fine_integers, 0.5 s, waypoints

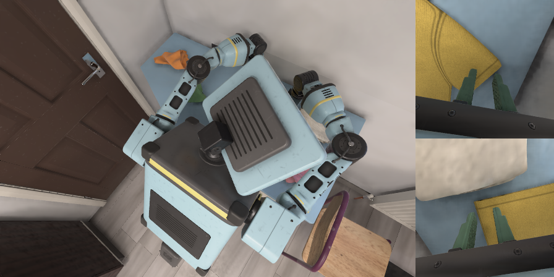R 612 -110 861, 0 0 -100, -100 2 0, 28. L 688 155 863, 1 0 -100, 100 -1 1, 28. Base. Camera 3 -143 1746, 26 30 -92, 57 -81 -10
61203,-11020,86089,-21982,22400,-6,2832,68835,15456,86283,22282,22072,109,2763,0,0,0

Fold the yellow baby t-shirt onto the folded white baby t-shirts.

61082,-11093,83536,-21979,22395,-15,2832,68934,15447,83643,22253,22073,140,2763,-26,-2,0
